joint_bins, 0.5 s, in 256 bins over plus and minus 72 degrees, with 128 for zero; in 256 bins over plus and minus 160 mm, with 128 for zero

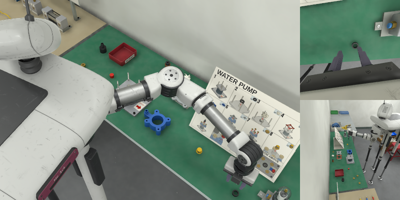R joints 33 93 102 80 85 80 73, 419 -563 70, 1 2 -100, -11 -99 -2, 44. Torso joints 668. Base. Camera -206 -543 1250, 55 30 -78, 47 -88 -1

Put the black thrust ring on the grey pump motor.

132 126 129 123 129 127 129 102 128 128 128 128
